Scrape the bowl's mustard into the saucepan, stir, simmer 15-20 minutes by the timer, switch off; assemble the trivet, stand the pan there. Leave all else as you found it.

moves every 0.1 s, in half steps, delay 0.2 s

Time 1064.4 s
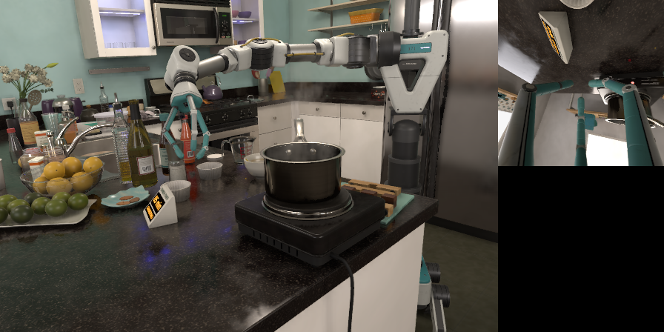C516 R460552467510573433598482496037t500475699i521513699m478513699e510494586

hold
hold
hold
hold
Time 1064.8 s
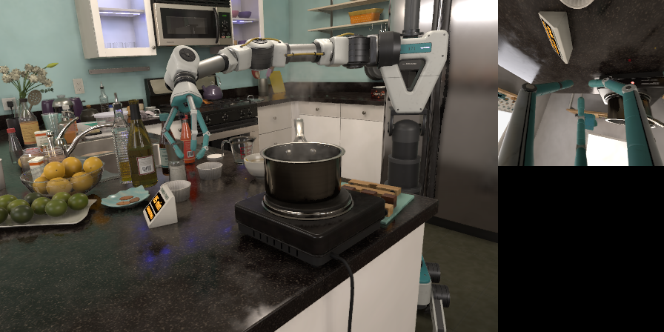C516 R460552467510573433598482496037t500475699i521513699m478513699e510494586

hold
hold
hold
hold
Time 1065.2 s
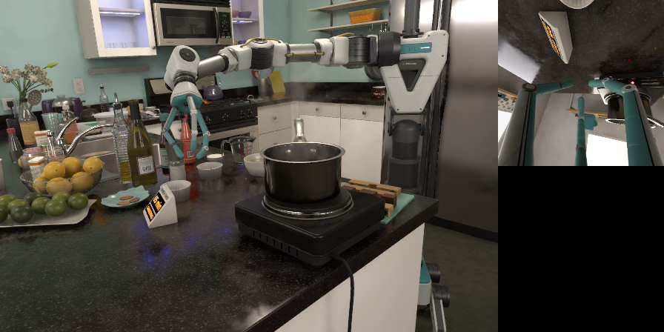C516 R460552467510573433598482496037t500475699i521513699m478513699e510494586

hold
hold
hold
hold
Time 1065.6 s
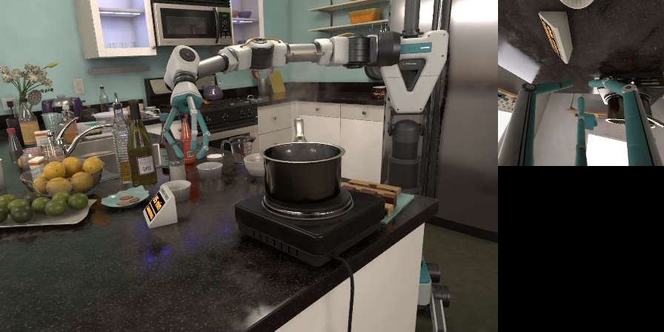C516 R460552467510573433598482496037t500475699i521513699m478513699e510494586

hold
hold
hold
hold
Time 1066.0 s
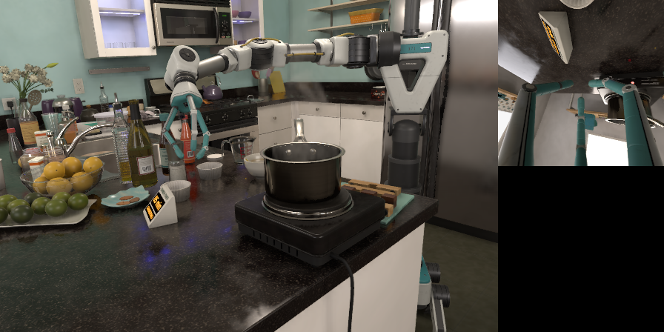C516 R460552467510573433598482496037t500475699i521513699m478513699e510494586

hold
hold
hold
hold
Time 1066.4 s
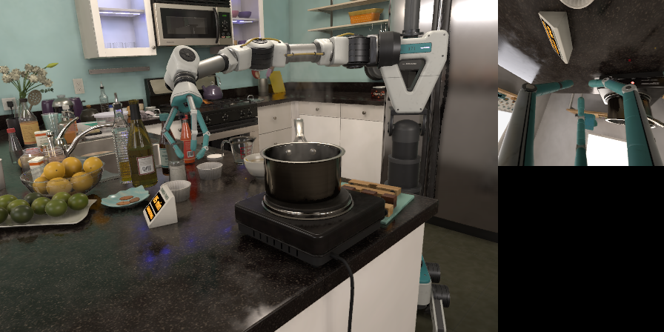C516 R460552467510573433598482496037t500475699i521513699m478513699e510494586

hold
hold
hold
hold
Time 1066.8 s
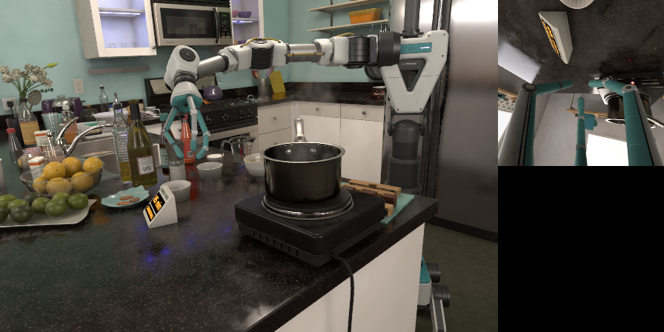C516 R460552467510573433598482496037t500475699i521513699m478513699e510494586

hold
hold
hold
hold
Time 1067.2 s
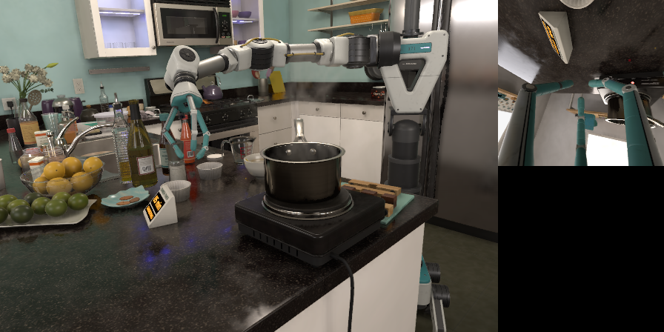C516 R460552467510573433598482496037t500475699i521513699m478513699e510494586

hold
hold
hold
hold
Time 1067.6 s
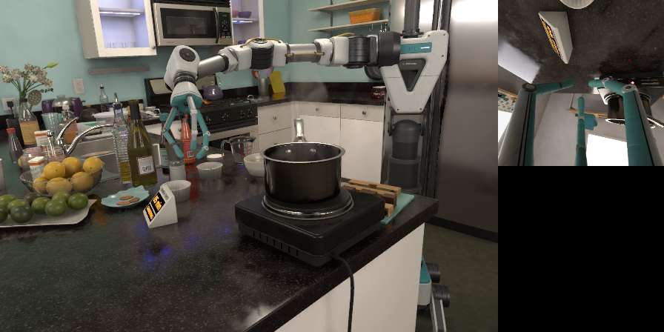C516 R460552467510573433598482496037t500475699i521513699m478513699e510494586

hold
hold
hold
hold
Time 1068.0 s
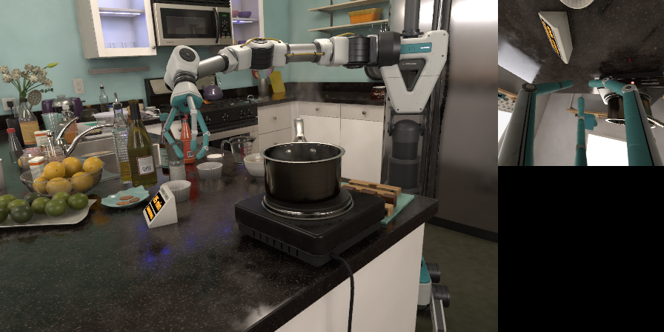C516 R460552467510573433598482496037t500475699i521513699m478513699e510494586

hold
hold
hold
hold
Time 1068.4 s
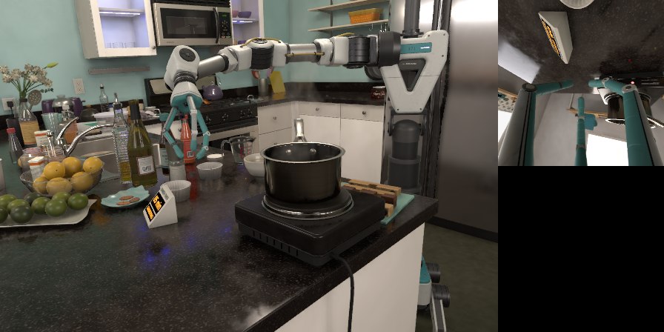C516 R460552467510573433598482496037t500475699i521513699m478513699e510494586

hold
hold
hold
hold
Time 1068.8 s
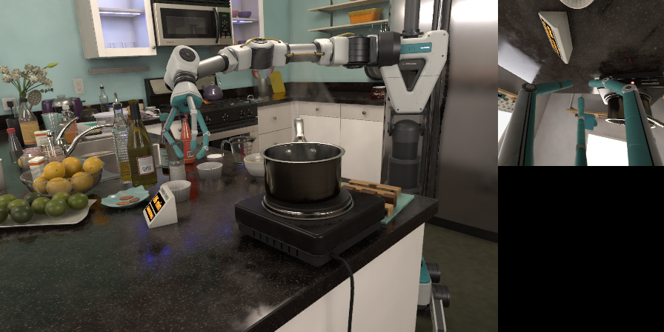C516 R460552467510573433598482496037t500475699i521513699m478513699e510494586

hold
hold
hold
hold
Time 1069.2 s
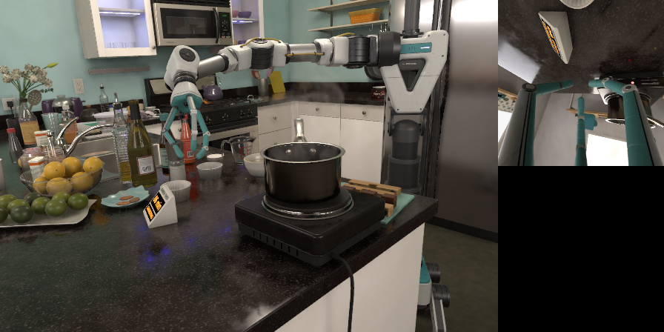C516 R460552467510573433598482496037t500475699i521513699m478513699e510494586

hold
hold
hold
hold
